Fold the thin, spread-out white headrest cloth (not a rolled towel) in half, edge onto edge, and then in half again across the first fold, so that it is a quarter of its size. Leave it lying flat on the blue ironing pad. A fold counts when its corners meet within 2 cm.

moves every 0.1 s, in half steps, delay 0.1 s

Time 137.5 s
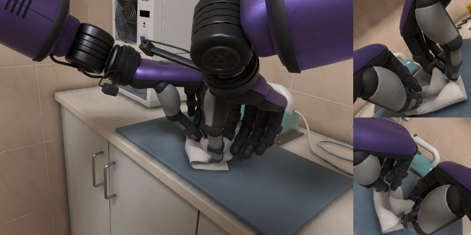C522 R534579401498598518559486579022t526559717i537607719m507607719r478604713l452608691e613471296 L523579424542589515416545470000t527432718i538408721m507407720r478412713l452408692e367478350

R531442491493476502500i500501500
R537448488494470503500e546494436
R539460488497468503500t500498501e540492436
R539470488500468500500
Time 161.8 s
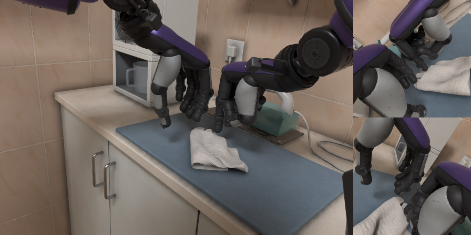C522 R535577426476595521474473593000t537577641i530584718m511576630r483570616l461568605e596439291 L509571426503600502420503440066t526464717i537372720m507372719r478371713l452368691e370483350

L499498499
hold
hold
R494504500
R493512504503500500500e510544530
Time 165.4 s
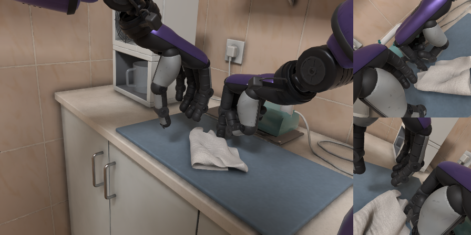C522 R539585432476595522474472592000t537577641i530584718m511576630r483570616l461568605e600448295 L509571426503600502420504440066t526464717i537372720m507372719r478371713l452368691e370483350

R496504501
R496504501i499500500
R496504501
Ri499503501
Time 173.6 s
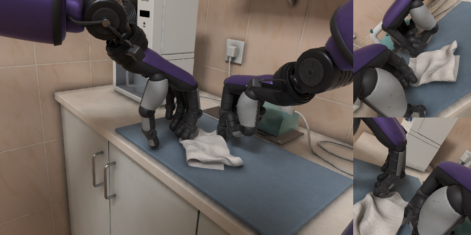C522 R539586433476595522474472592000t536575641i532573714m511576630r483570616l461568605e601451296 L502584422503600502420504440066t526465718i537372719m507372719r478371713l452368691e360500355

Ri498505502 L497478497
Ri498504501 L499458501t500499500
Ri499503501 L502440513503498497500
L503440523504496493500
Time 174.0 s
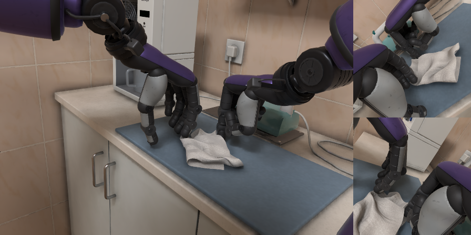C522 R539586433476595522474472592000t537577641i532575714m511576630r483570616l461568605e601451296 L502580423503600503420504440068t526466718i537372719m507372719r478371713l452368691e359498354

Ri499501501 L503456525506496491500
Ri499500500 L505476521506496494500
L504492510503498497500
Ri499500500
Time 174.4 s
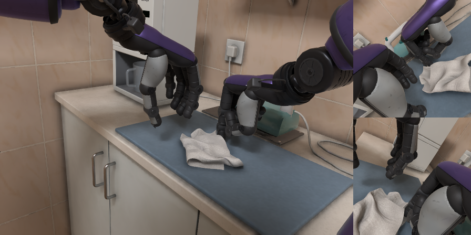C522 R539586433476595522474472592000t537577641i532574714m511576630r483570616l461568605e601451296 L503570428508600506422510438067t526465718i537372719m507372719r478371713l452368691e358495354

hold
hold
R498490493
R498482490i499500500
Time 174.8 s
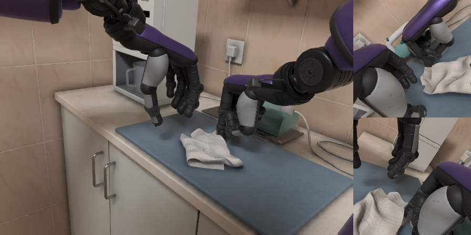C522 R539586433476595522474472592000t537577641i532574714m511576630r483570616l461568605e601451296 L503570429508599506422510438067t526465718i537372719m507372719r478371713l452368691e358495354

R494472492499500499500i499502501
R486468495i498507503
R477476500i498508503
R470496502i499503501
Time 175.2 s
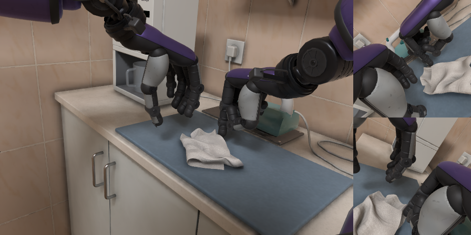C522 R539581433477595522474473593000t537577641i531578716m511576630r483570616l461568605e602448293 L503570429508599506422510438067t526465718i537372719m507372719r478371713l452368691e358495354

R477516500i500503501
R486524497
R496524496
R497520494
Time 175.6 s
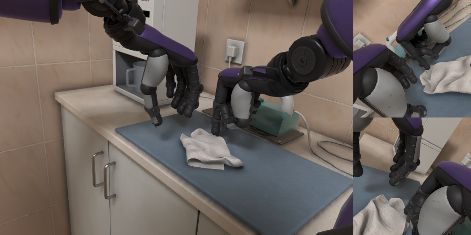C522 R535583434477595521474473593000t537577641i530583718m511576630r483570616l461568605e597446297 L503571429508599506422510438067t526465718i537372719m507372719r478371713l452368691e358495354

R496510496
Ri499500500
R496502496500500500500
R496502496 L500498497
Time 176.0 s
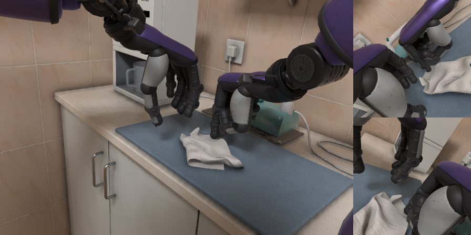C522 R535585433477595521474473593000t537577641i530584718m511576630r483570616l461568605e596447298 L503570429508599507422510438067t526465718i537372719m507372719r478371713l452368691e358495354

hold
Ri499502500
R496504496
hold
Ri500498500
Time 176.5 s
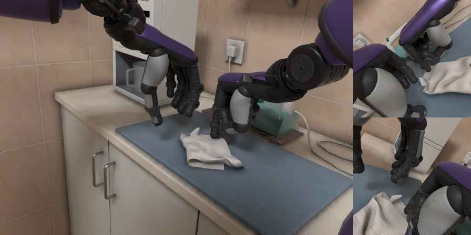C522 R535585434476595521474473593000t537577641i530584718m511576630r483570616l461568605e596447298 L503570429508599507422510438067t526465718i537372719m507372719r478371713l452368691e358495354

Ri500496499
Ri500498499
Ri500501500
R497504494
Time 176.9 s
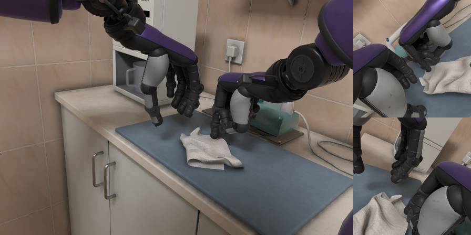C522 R535585434476595522474472593000t537577641i530583717m511576630r483570616l461568605e596447298 L503570429508599507422510438067t526465718i537372719m507372719r478371713l452368691e358495354

R500504494
R504504496i500498499
R506506497i500496498
R508506497i501494498
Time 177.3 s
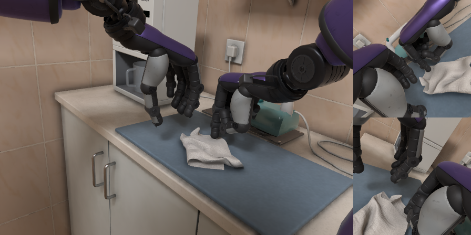C522 R535585434476595522474472593000t537577641i530584717m511576630r483570616l461568605e597448298 L503570429508599507422510438067t526465718i537372719m507372719r478371713l452368691e358495354

R508504497i501493498
R508506494i501492497
R506506494i501492497
Ri501493497
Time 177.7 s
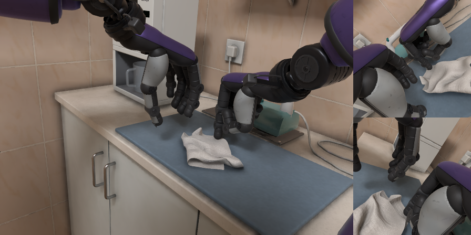C522 R537585434476595521474473593000t537577641i531578716m511576630r483570616l461568605e600450297 L503570429508599507422510438067t526465718i537372719m507372719r478371713l452368691e358495354

Ri501493497
Ri502491496
hold
Ri501494498
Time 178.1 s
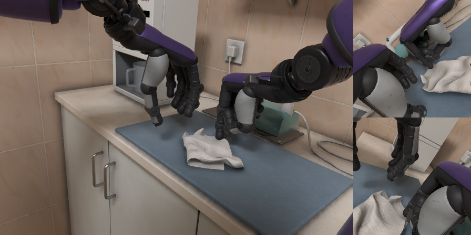C522 R538585434476595522474472593000t537577641i532573714m511576630r483570616l461568605e600450297 L503570429508599507422510438067t526465718i537372719m507372719r478371713l452368691e358495354

Ri500497499
hold
Ri500498499
R496496496i500498499
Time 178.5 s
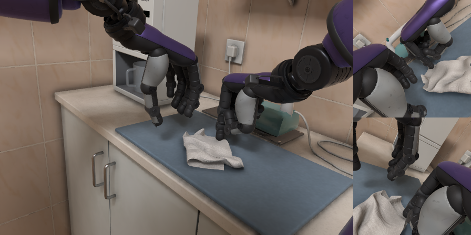C522 R538585434476595521474473593000t536575641i532573714m511576630r483570616l461568605e600450297 L503570429508599507422510438067t526465718i537372719m507372719r478371713l452368691e358495354

R496488493i500498498
R503478494i500498499
R514464500i500501500
R533456507500500497500i500502501
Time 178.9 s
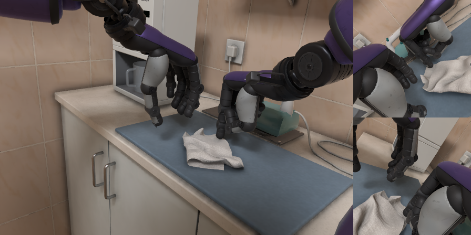C522 R539583434476595521474473593000t536575641i531576715m511576630r483570616l461568605e601450295 L503570429508599506422510438067t526465718i537372719m507372719r478371713l452368691e358495354

R548462508498498493500i500503501
R545474508498498493500i499503501
R538488504498500493500i499504501
R516492501501498496500i499503501
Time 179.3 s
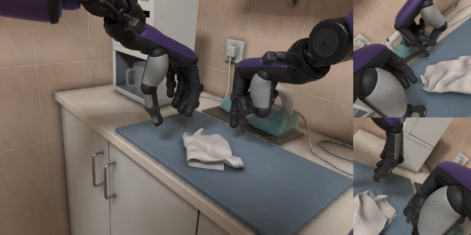C522 R549576436482596519472476593000t536576641i531578716m511576630r483570616l461568605e615460287 L504570429508599507422511438067t526465718i537372719m507372719r478371713l452368691e358495354

R504496499
R500498497i500503501
Ri499504501
hold
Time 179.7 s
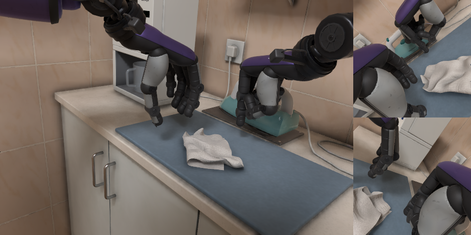C522 R552575436483597519471477593000t537576641i531580717m511576630r483570616l461568605e618463286 L503570429508599507422510438067t526465718i537372719m507372719r478371713l452368691e358495354

Ri499503501
hold
R500498497
hold
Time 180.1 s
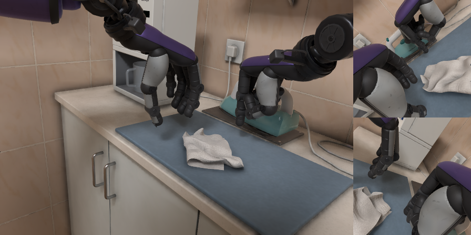C522 R551575437483597519471476593000t537577641i530581717m511576630r483570616l461568605e618463286 L503570429508599506422510438067t526465718i537372719m507372719r478371713l452368691e358495354

Ri500502501
hold
hold
R491494489504502501500
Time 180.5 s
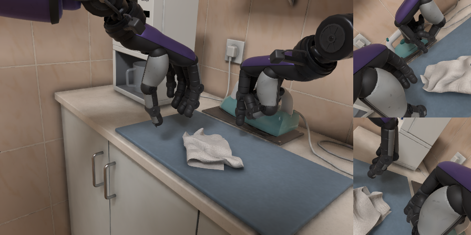C522 R552575437483597519471476593000t537577641i530583718m511576630r483570616l461568605e618463286 L503570429508599507422510438067t526465718i537372719m507372719r478371713l452368691e358495354

R483494480510504504500e452452526
R480492475511504505500e423422534
R476492474510504504500e424436535
R474498475510504501500e451474530
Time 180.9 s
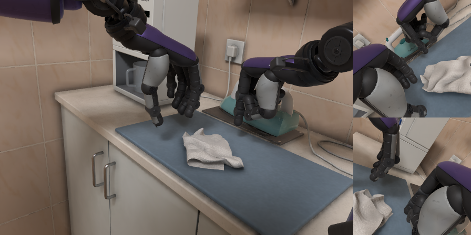C522 R550574434479594526474469591000t537577641i530584718m511576630r483570616l461568605e608448287 L504570429508600506422510438067t526465718i537372719m507372719r478371713l452368691e358495354

R473508468509506503500e466492529
R476500471509504503500e478498523
R463502467501502501500e485508524
R456510465e495518523
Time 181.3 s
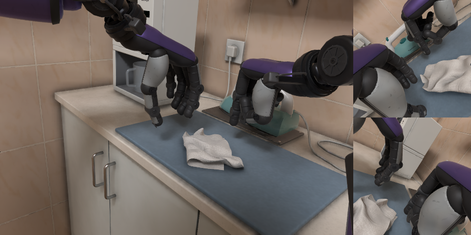C522 R546573430478591536479460589000t537577641i530584718m511576630r483570616l461568605e598438288 L503570429508600506422510438067t526465718i537372719m507372719r478371713l452368691e358495354

R458522468e499526527
R464528474e509540531
R479534485e523554531
R491534492e527562529
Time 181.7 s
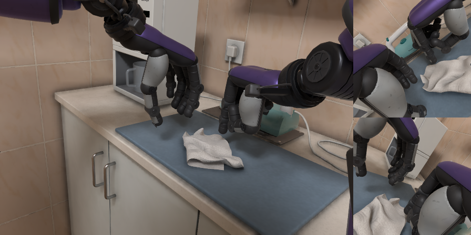C522 R538578423479591536480460589000t537577641i530584718m511576630r483570616l461568605e597438289 L503570429508599506422510438067t526465718i537372719m507372719r478371713l452368691e358495354

R497528494e523556528
R497516497
R499502499
hold
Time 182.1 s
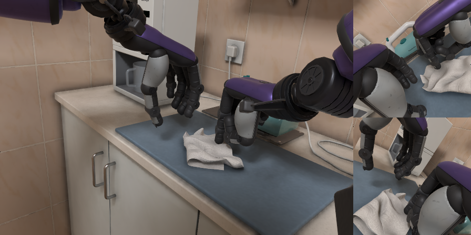C522 R537584423478591535479460589000t537577641i530584718m511576630r483570616l461568605e600443291 L503570429508599507422510438067t526465718i537372719m507372719r478371713l452368691e358495354

hold
hold
hold
hold
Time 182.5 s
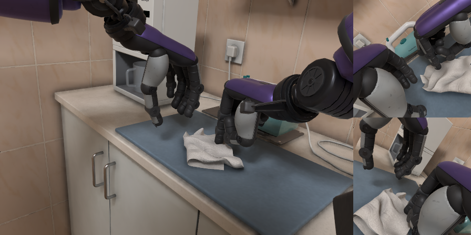C522 R537584423478591535479461590000t537577641i530584718m511576630r483570616l461568605e601444291 L503570429508599506422510438067t526465718i537372719m507372719r478371713l452368691e358495354

hold
R500500497
hold
R500500497
hold
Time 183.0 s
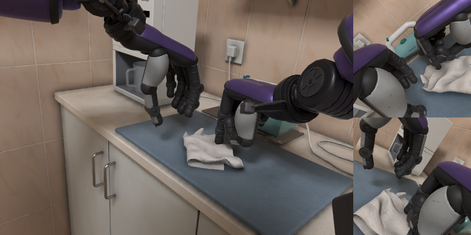C522 R537585423478591535479461590000t537577641i530584718m511576630r483570616l461568605e601444291 L503570429508599507422510438067t526465718i537372719m507372719r478371713l452368691e358495354

hold
hold
Ri499500500
R499500499
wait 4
R501498501
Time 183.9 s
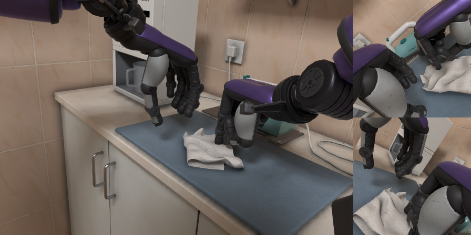C522 R537585423478591535479461590000t537577641i530584718m511576630r483570616l461568605e601444291 L503570429508599507422510438067t526465718i537372719m507372719r478371713l452368691e358495354

R504498504
R507498507
R506498508
R506498508
